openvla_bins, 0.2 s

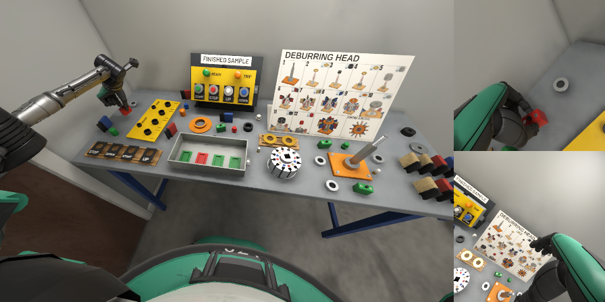R 301 -225 150, 1 59 81, 15 -80 58, 96, tips 15 -12 123, 21 106 124, 4 106 125, -13 107 122, -28 104 102. L -457 -194 671, 0 59 81, 91 33 -24, 4, tips 15 -33 124, 16 -62 125, 6 -44 69, -10 -40 61, -21 -40 55. Base. Head 9 49. Camera 488, -1 -59 -81

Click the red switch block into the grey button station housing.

128 128 128 128 128 128 255 128 128 128 128 128 128 128 128 128 128 128 128 128 128 128 158 133 102 128 126 123 0 127 137 133 126 119 134 128 128 126 128 128 127 128 128 127 128 128 128 128 128
